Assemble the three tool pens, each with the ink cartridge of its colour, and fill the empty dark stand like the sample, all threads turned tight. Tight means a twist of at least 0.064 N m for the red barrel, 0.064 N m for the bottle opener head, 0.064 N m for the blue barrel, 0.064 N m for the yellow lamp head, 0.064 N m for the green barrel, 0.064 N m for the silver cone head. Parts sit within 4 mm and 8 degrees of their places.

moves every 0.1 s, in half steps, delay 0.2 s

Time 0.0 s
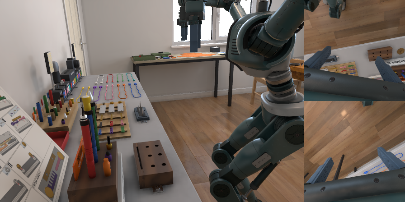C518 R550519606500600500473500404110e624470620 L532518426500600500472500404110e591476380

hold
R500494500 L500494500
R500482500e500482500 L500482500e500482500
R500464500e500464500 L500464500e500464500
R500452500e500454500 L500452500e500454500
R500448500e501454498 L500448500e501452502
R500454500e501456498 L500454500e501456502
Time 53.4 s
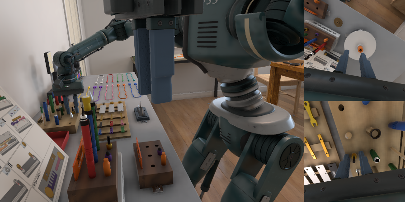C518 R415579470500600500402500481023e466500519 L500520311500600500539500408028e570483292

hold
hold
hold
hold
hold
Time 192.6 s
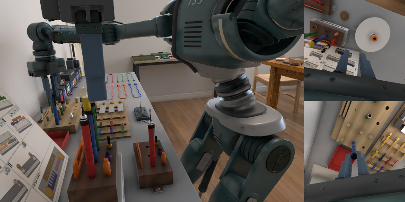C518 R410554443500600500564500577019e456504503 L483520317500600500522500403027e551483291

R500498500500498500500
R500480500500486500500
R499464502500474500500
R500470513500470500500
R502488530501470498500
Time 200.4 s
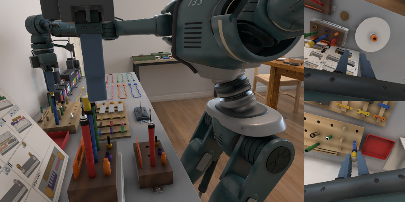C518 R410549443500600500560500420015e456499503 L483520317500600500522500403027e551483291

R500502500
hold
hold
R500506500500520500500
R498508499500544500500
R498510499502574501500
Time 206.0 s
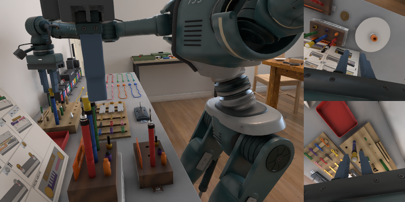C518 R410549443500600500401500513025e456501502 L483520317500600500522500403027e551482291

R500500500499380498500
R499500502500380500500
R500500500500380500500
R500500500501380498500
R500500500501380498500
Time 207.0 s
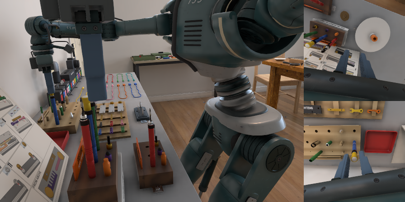C518 R409549443500600500557500418021e456500502 L483520317500600500522500403027e551482291

hold
R500502500500504500500
R500506500500520500500
R500508500500542500500
R500510500500574500500
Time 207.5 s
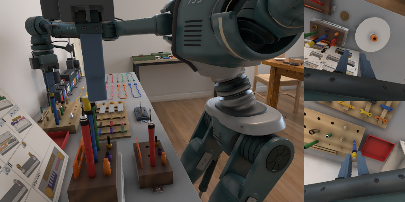C518 R409549443500600500562500421014e456500502 L483520317500600500522500403027e551482291

R500510500500602500500
R500510500500616500500
R500510500500618500500
R500510500502618501500
R500510500502618501500
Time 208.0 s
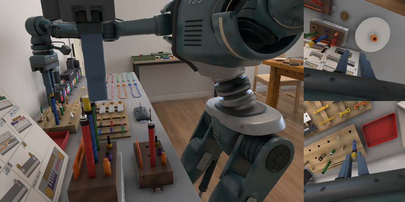C518 R409550443500600500478500402014e456501502 L483520317500600500522500403027e551482291

R500510500500618500500e503500505
R500510500499618502500
R499510502502620501500
R499510502500618500500
R500510500500618500500
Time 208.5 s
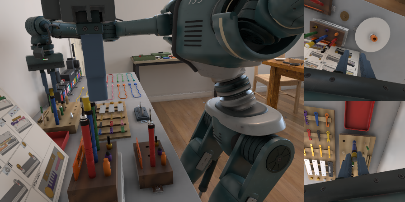C518 R410550443500600500407500463014e455500502 L483520317500600500522500403027e551483291

R502510501502618501500
R500510500502618501500
R500510500501620502500
R500510500500620500500
R499510502500618500500
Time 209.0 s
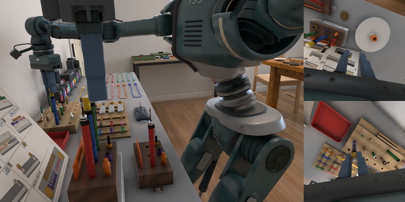C518 R409550443500600500424500565014e455501502 L483520317500600500522500403027e551483291

R499510502500618500500
R502510501502618501500
R500510500502618501500
R500510500502618501500
R500510500500618500500
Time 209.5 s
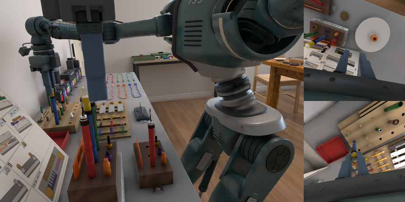C518 R410550443500600500521500598014e456503502 L483520317500600500522500403027e551483291

R500510500500618500500
R500510500502618501500e500500500
R500510500502620501500
R500510500500618500500
R500510500499610502500
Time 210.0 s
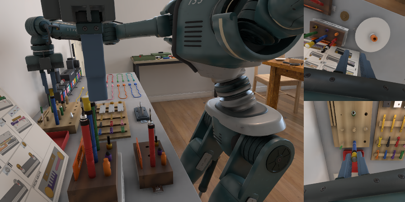C518 R410550443500600500599500517014e455503502 L483520317500600500522500403027e551483291

R500510500500570500500
R500510500500528500500
hold
hold
R499506502501500498510
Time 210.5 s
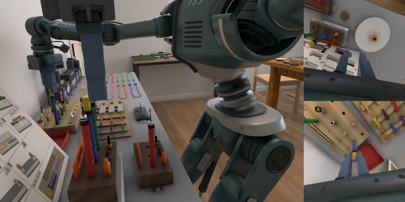C518 R410550443500600500594500465014e456504502 L483520317500600500522500403027e551483291

R499502502501492498500
R500500500500450500500
R501496498500406500500
R500498500500384500500
R500500500501380498500
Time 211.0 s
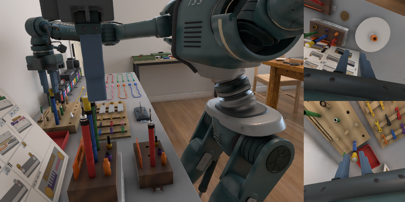C518 R410550443500600500599500489024e456504502 L483520317500600500522500403027e551483291

R500500500499380498500
R501500498498380499500
R500500500500380500500
R499500502500380500500
R500500500501380498500
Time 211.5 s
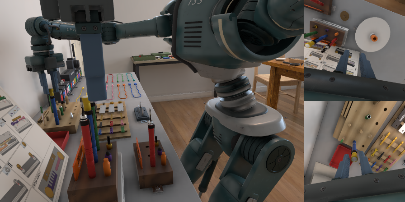C518 R410550443500600500554500584024e456503502 L483520317500600500522500403027e551483291

R500500500501380498500
R500500500499378498500
R500500500499380498500
R500500500498380499500
R500500500498380499500
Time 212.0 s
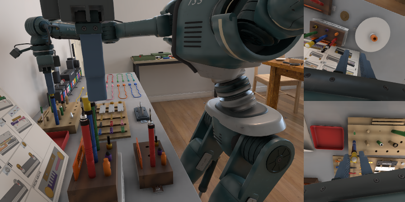C518 R410550443500600500440500580024e455502502 L483520317500600500522500403027e551483291

R500500500500380500500
R500500500500380500500
R500500500501378498500
R500500500501378498500
R500500500499380498500
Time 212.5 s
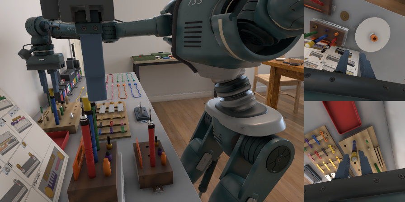C518 R410550443500600500400500492024e456501502 L483520317500600500522500403027e551483291

R500500500499380498500
R499500502500380500500
R500500500500380500500
R500500500501380498500
R500502500501378498500
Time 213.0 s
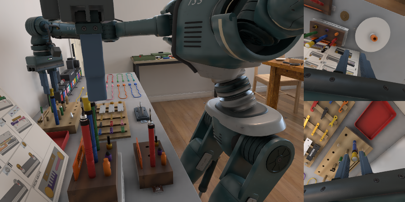C518 R410550443500600500463500407024e456501502 L483520317500600500522500403027e551483291

R500502500499378498500
R500500500499388498476
R500500500500430500500
R500500500500474500500
hold
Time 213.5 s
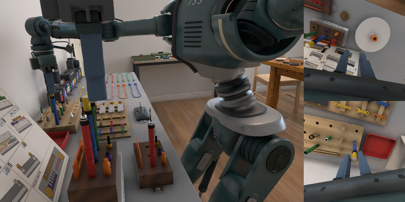C518 R410550443500600500565500424015e456500502 L483520317500600500522500403027e551483291

R500502500500504500500
R500504500500520500500
R500508500500540500500 L499500504
R500510500500574500500e501498502 L488500526498506506500
R500510500502602501500 L476500551498512514500
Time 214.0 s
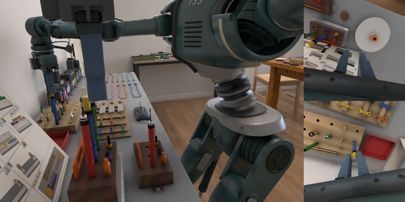C518 R409550443500600500559500419015e456500502 L483520317500600500522500403027e551483291

R500510500502616501500 L464500579498518520500
R500510500500618500500 L454500597497522524500
R499510502499618502500 L452498605498522527500
R499510502500618500500 L451498606500522527500e448470520
R500510500500618500500 L451498608500524527500e445468523
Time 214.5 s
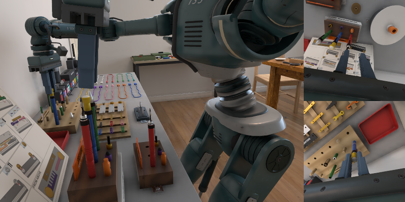C518 R409550443500600500468500405015e455500502 L474520335484599499508500400027e545479292

R500510500502618501500 L450496610502524530500e439472528
R500510500502618501500 L450496610504524528500e436476531
R500510500499618502500 L451498608504524528500e435478535
R499510502499618502500 L451502608506524529500e434484539
R499510502500620500500 L452504611506524527500
